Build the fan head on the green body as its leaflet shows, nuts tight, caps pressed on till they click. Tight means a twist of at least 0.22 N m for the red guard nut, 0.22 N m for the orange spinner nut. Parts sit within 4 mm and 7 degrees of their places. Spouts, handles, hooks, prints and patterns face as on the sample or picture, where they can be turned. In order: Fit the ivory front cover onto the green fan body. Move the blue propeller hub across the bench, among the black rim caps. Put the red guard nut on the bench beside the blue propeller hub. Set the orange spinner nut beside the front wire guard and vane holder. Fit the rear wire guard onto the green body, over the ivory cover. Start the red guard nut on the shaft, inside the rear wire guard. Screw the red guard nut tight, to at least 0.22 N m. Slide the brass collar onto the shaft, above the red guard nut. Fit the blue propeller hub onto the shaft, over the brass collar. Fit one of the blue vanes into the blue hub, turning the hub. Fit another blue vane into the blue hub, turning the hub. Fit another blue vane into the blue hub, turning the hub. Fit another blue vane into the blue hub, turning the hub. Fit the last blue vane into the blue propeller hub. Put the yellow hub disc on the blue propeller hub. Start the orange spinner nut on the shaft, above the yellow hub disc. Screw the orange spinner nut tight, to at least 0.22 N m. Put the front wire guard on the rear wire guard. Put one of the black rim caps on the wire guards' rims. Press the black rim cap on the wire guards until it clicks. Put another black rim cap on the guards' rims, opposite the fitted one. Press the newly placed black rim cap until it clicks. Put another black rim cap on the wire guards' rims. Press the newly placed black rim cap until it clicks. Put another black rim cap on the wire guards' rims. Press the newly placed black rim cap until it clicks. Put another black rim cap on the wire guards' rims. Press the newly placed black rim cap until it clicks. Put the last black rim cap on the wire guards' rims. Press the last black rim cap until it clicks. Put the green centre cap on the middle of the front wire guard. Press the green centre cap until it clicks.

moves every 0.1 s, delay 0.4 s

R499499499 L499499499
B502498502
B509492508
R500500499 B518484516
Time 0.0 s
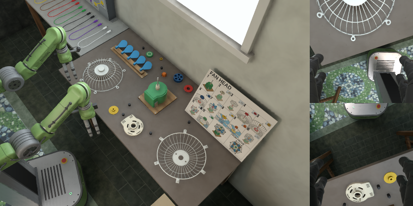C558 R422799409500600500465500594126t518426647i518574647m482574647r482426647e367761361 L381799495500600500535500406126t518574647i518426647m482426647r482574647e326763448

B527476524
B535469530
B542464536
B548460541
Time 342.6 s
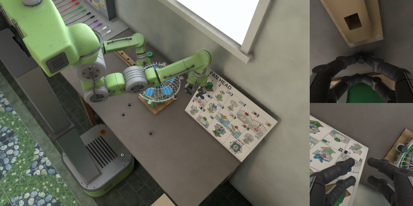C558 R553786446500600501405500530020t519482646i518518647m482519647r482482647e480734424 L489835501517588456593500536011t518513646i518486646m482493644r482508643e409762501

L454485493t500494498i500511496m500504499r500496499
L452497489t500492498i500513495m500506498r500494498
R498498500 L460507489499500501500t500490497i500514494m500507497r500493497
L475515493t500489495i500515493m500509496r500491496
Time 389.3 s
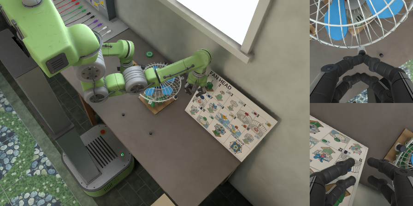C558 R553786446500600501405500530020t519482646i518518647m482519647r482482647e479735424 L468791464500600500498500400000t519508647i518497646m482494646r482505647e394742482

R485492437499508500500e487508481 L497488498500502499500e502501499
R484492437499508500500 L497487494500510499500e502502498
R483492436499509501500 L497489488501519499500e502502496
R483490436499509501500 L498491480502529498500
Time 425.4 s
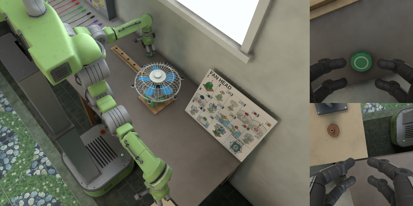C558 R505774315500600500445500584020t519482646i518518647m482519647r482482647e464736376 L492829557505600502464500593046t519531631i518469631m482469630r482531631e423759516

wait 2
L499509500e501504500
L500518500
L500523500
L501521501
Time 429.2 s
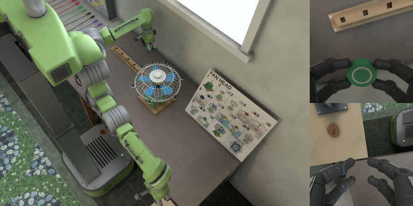C558 R505774315500600500445500584020t519482646i518518647m482519647r482482647e464736376 L494802536505600503457500590033t519525630i518477630m482476630r482525631e421755505

L512470437499491500500
L513476435499491500500
L512484434499491500500
L511491436499492500500
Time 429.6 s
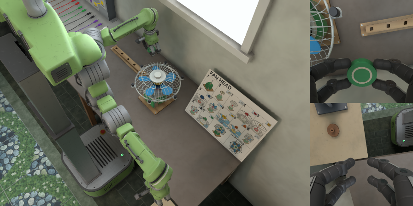C558 R505774315500600499445500584020t519482646i518518647m482519647r482482647e464736376 L499785513504600504447499585033t519525630i518477630m482476630r482525631e424745495

L508499445499494500500
Re501499499 L506506457499496500500e509500481
L502510475
L500511490499499499500
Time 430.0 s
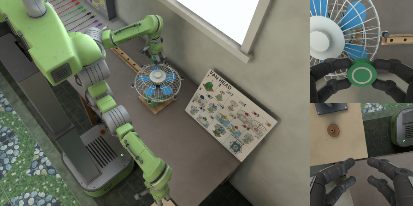C558 R505774315500600499445500584020t519482646i518518647m482519647r482482647e464736376 L504777486504600504437499577033t519525630i518477630m482476630r482525631e428736485

L499507499
hold
L498500501500500500500
hold
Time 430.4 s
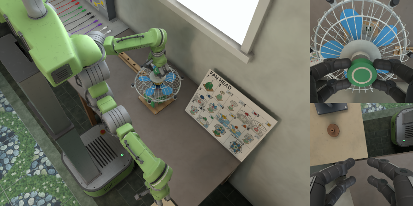C558 R505774315500600500445500584020t519482646i518518647m482519647r482482647e464736376 L506780471503600504433499574033t519525630i518477630m482476630r482525631e430737479

hold
L498501500
L498503500
L498505501
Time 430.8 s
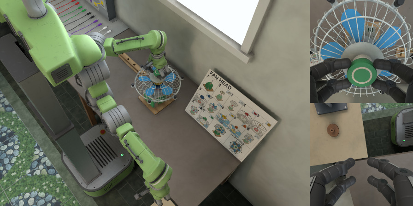C558 R505774315500600500445500584020t519482646i518518647m482519647r482482647e464736376 L506781471504600503432500574033t519525630i518477630m482476630r482525631e430738479

L498504501501500499500
L498504501
L498504500
L498505500
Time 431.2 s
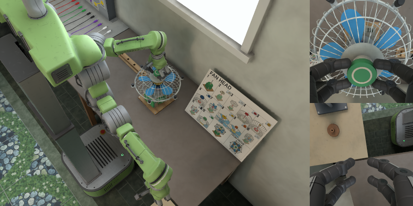C558 R505774315500600500445500584020t519482646i518518647m482519647r482482647e464736376 L506782471504600503432500574033t519525630i518477630m482476630r482525631e430739479

L498505500t500498500
L498505500
L499504500
hold
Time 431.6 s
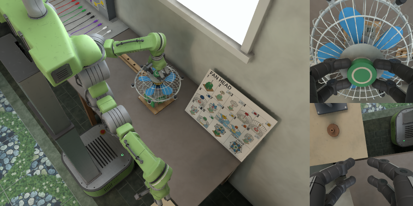C558 R505774315500600500445500584020t519482646i518518647m482519647r482482647e464736376 L506784471505600504432500574033t519525630i518477630m482476630r482525631e429740479

hold
hold
L499499500
hold
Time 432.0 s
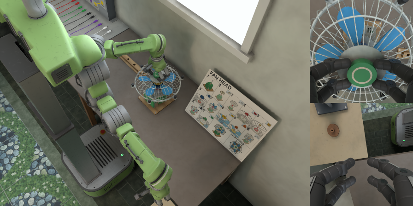C558 R505774315500600500445500584020t519482646i518518647m482519647r482482647e464736376 L506786471505600504432500574033t519525630i518477630m482476630r482525631e429741479

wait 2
Lt500499499i500503499m500503499r500495498
Lt500499500i500501500m500501500r500499500
Lt500501500i500499500m500499500r500501500
Lt500502500i500498500m500498500r500502500
Lt500503500i500497500m500498500r500502500
Lt500503500i500497500m500497500r500503500
hold
Li500497500m500497500r500501500
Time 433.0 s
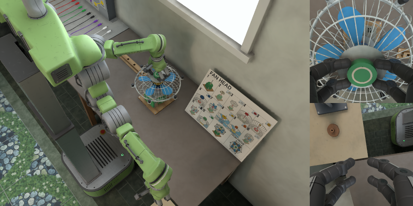C558 R505774315500600500445500584020t519482646i518518647m482519647r482482647e464736376 L506786471504600504432500574034t519526630i518476630m482475630r482527631e429741479

hold
hold
L498497500
L498491500
L498488500
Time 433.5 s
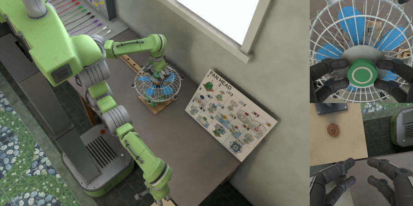C558 R505774315500600500445500584020t519482646i518518647m482519647r482482647e464736376 L506786471504600504432500574042t519529630i518472630m482472630r482529631e429741479

hold
hold
hold
Lt500494500i500504500m500504500r500495499
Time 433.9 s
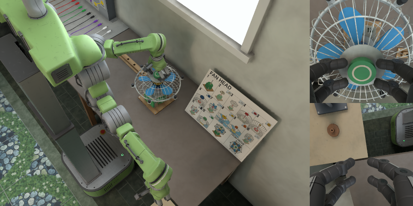C558 R505774315500600500445500584020t519482646i518518647m482519647r482482647e464736376 L506783471505600504432500574042t519529630i518471630m482471630r482529631e429739479

Lt500488500i500510500m500510500r500490499
Lt500488500i500511500m500512500r500488500
Lt500492500i500512500m500512500r500488500
Lt500495500i500510500m500507500r500490500
Lt500495500i500505500m500505500r500495500
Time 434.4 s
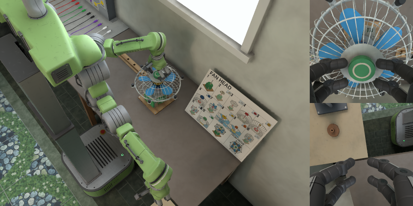C558 R505774315500600500445500584020t519482646i518518647m482519647r482482647e464736376 L506783471504600504432500574037t519526630i518473630m482473630r482527631e429739479

Lt500504500m500502499r500498499
Lt500496496i500513493m500514493r500487493
Lt500488491i500524484m500525484r500476484
Lt500483489i500526481m500526481r500475481
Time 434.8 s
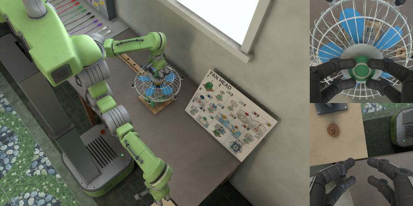C558 R505774315500600500445500584020t519482646i518518647m482519647r482482647e464736376 L506783471504600504432500574012t519514630i518487630m482486631r482513631e429739479

Lt500501504i500492506m500495504r500505504
Lt499502504i500491505
Lt499502503
L498500501t500501501
